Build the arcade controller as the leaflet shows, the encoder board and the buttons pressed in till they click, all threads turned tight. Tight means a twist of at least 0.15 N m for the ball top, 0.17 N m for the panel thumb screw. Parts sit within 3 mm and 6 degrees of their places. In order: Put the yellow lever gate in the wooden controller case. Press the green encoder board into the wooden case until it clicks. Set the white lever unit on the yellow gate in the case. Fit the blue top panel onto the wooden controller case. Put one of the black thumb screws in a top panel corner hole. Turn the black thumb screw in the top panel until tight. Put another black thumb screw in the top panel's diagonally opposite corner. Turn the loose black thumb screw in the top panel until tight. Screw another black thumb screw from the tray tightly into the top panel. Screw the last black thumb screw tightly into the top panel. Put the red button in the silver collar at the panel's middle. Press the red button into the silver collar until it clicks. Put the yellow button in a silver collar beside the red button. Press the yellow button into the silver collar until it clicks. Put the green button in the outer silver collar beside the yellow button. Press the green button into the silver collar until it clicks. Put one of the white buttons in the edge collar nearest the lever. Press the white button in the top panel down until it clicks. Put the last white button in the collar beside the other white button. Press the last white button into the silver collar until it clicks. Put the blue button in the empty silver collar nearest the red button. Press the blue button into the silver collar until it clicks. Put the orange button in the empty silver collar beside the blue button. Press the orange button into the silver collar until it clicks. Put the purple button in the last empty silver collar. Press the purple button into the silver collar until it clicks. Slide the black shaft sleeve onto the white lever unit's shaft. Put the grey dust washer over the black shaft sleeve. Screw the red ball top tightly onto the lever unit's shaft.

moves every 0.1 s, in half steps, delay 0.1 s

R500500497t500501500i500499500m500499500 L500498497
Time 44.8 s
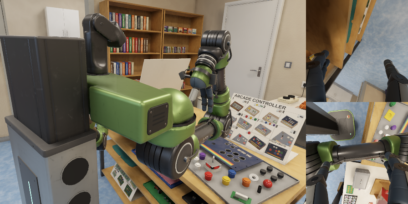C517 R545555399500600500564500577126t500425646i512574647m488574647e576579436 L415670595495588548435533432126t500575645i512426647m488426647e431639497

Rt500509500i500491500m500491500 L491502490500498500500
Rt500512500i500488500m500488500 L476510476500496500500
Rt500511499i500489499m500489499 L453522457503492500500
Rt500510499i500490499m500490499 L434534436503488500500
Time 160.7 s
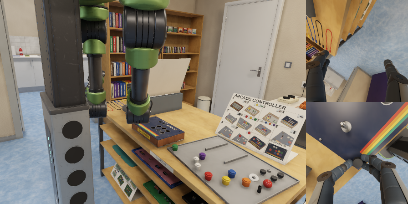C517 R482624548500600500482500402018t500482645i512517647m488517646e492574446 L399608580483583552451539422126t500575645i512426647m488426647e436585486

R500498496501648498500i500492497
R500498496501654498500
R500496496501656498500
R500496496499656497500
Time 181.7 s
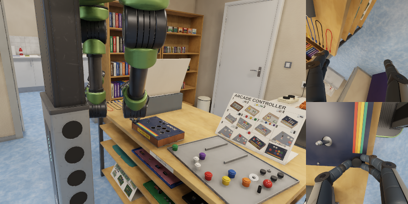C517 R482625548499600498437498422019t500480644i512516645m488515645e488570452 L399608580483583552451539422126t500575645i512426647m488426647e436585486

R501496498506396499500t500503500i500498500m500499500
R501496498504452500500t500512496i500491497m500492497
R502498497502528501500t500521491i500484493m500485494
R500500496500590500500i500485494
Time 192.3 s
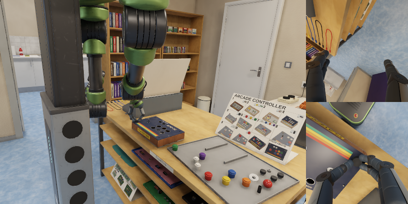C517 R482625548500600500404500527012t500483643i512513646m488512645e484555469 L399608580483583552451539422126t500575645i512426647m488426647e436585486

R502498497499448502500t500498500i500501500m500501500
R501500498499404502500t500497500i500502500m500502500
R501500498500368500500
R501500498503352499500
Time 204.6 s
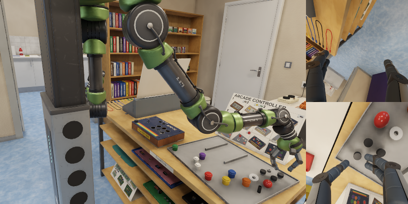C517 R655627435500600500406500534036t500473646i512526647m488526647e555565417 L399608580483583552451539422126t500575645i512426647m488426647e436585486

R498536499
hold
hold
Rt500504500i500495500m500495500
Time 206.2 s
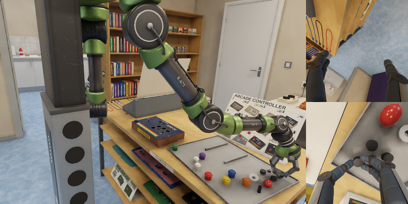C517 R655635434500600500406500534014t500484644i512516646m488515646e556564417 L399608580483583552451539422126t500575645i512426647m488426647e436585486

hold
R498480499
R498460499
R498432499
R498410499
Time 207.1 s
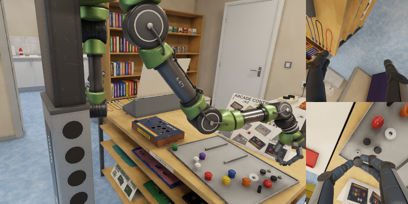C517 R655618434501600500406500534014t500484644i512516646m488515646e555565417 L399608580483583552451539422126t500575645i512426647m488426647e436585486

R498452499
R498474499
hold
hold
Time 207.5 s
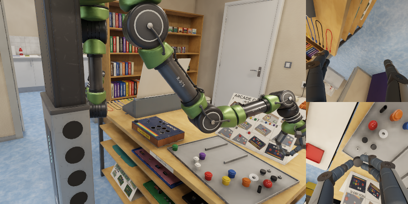C517 R655608434500600500406500534014t500484644i512516646m488515646e556564417 L399608580483583552451539422126t500575645i512426647m488426647e436585486

hold
B500501500
B500509500
B499524500
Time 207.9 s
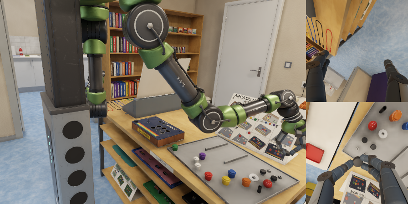C517 R655608434500600500406500534014t500484644i512516646m488515646e556564417 L399608580483583552451539422126t500575645i512426647m488426647e436585486

B498540499
B498549499
B498549499
B499541500
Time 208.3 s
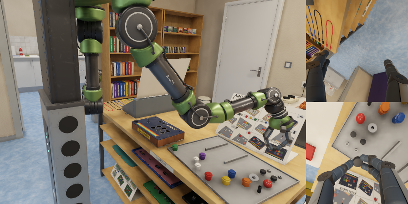C517 R645607447500600500406500534014t500484644i512516646m488515646e547564428 L389608593483583552451539422126t500575645i512426647m488426647e428585498

B499525500
hold
hold
hold
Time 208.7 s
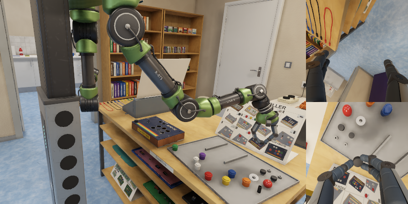C517 R639607455500600500406500534014t500484644i512516646m488515646e541564437 L383608601483584552451539422126t500575645i512426647m488426647e421585506

hold
hold
hold
hold
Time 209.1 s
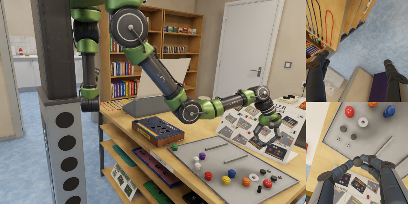C517 R640608453500600501406500534014t500484644i512516646m488515646e541564436 L384607599483583553451539422126t500575645i512426647m488426647e421585506

hold
hold
hold
hold
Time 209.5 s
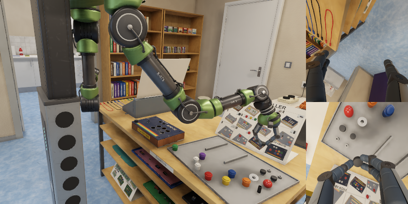C517 R640608454500600500406500534014t500484644i512516646m488515646e541564437 L384608600483583552451539422126t500575645i512426647m488426647e421585506

hold
R480496513500494500500
R459494526500488500500
R432492547500480500500
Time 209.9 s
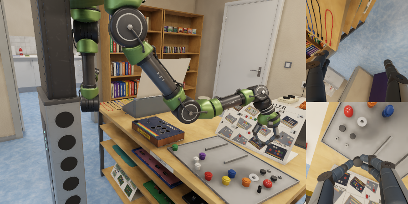C517 R639607455500600500406500533014t500484644i512516646m488515646e540565437 L384608600483583552451539422126t500575645i512426647m488426647e421585506

R411490562500474500500
R396490574500468500500
R388492578500466500500
R387494580500464500500
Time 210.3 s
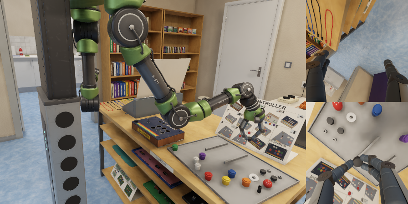C517 R625606465501600500402500519014t500484644i512516646m488515646e531571438 L384608600483583552451539422126t500575645i512426647m488426647e421585506

R386496582500464500500
R387498580501464503500
R387500580501466503500
R386502579501466503500
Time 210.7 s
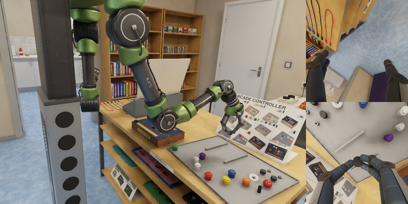C517 R607605478501600500400501499014t500484644i512516646m488515646e518577439 L384608600483583552451539422126t500575645i512426647m488426647e421585506

R386504579500466500500
R386504579500466500500
R387504580500464500500
R387506580501464503500t500509497m500490496
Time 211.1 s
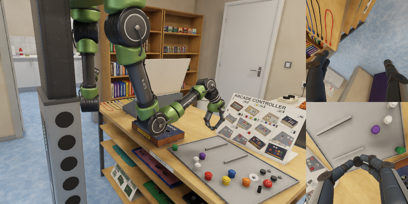C517 R589606491501600500402501480014t500484644i512516646m488515646e508580439 L384608600483583552451539422126t500575645i512426647m488426647e421585506

R388510578501464503500
R388512578501466503500
R388514578502466501500
R391514578502466501500
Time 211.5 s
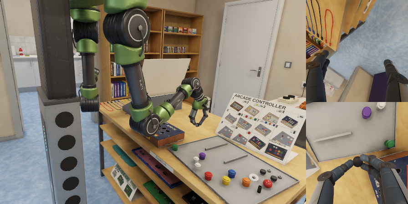C517 R571608504500600499408500461014t500484644i512515646m488515646e500582438 L384608600483583552451539422126t500575645i512426647m488426647e421585506

R397516572502468501500
R415514559502474501500
R434510544502480501500
R461506525
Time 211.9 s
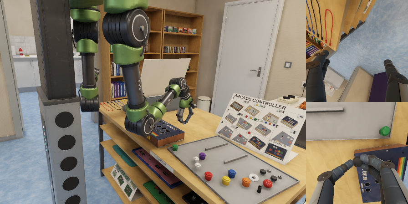C517 R555610516500600500416500446014t500484644i512515646m488515646e495583438 L384608600483583552451539422126t500575645i512426647m488426647e421585506

hold
hold
hold
hold
hold
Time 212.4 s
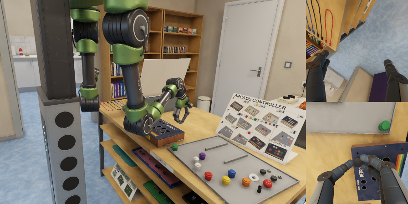C517 R551611518500600500418500443014t500484644i512515646m488515646e494583438 L384608600483583552451539422126t500575645i512426647m488426647e421585506

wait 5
R498514499
R498530499
R498548499
R498552499
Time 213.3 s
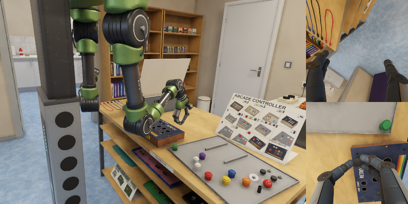C517 R551614518500600500418500443014t500484644i512515646m488515646e494583438 L384608600483583552451539422126t500575645i512426647m488426647e421585506

R499550497
R499540497
R499528497
R499520497
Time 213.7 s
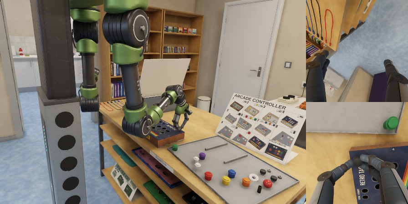C517 R551621518500600500418500443014t500484644i512515646m488515646e493584436 L384608600483583552451539422126t500575645i512426647m488426647e421585506

R499514497
R499510497500508500500
R499506497500546500500
R498502496500588500500
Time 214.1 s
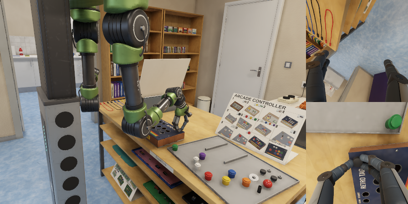C517 R551624518500600500417500445014t500484644i512515646m488515646e493584436 L384608600483583552451539422126t500575645i512426647m488426647e421585506

R498502496500624500500i500491497m500492497
R498502496500640500500
R500502496498646499500
R499500494498640499500
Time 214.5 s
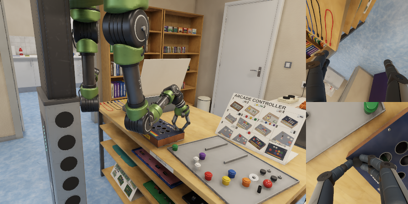C517 R551624518499600501400499506014t500483645i512514645m488514645e494582442 L384608600483583552451539422126t500575645i512426647m488426647e421585506

R500500496498602499500
R499500497498558499500
R499500497498524499500
hold
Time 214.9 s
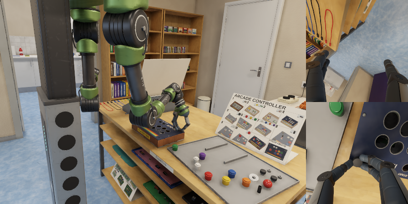C517 R551624518500600500417500556014t500483645i512514646m488514645e498579451 L384608600483583552451539422126t500575645i512426647m488426647e421585506

hold
hold
R499502497500498500500t500505499i500496499m500496499
R499502497500490500500t500501500i500499500m500499500
R501502498500458500500t500499500i500501500m500501500
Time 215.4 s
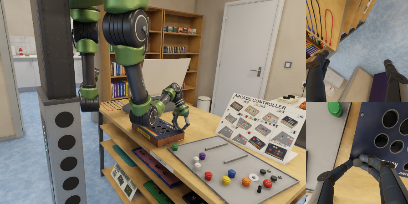C517 R551624518500600500418500558014t500483645i512514646m488515645e499579451 L384608600483583552451539422126t500575645i512426647m488426647e421585506

R501502498499422502500t500497500i500503500m500503500
R501502498500392500500m500503500
R501500498500380500500
R499498497503376499500
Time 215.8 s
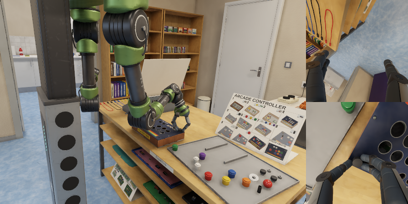C517 R551624518500600499406500535019t500481645i512517646m488516646e497581447 L384608600483583552451539422126t500575645i512426647m488426647e421585506

R500498500503376499500t500499500i500502500m500502500
R500498500503376499500t500498500i500503500
R500498500503384499500t500503501i500497501m500498501
R501498498504418498500t500503499i500498500m500499500
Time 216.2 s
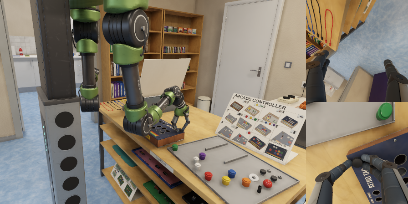C517 R551624518499600499405499468022t500479645i512519646m488519646e493583438 L384608600483583552451539422126t500575645i512426647m488426647e421585506

R501498498504464498500t500511496i500492498m500493498
R499498497501530498500t500502499i500498499m500499499
R500498496500584500500t500509497i500493497m500493498
R499498497500620500500t500516493i500487495m500488496
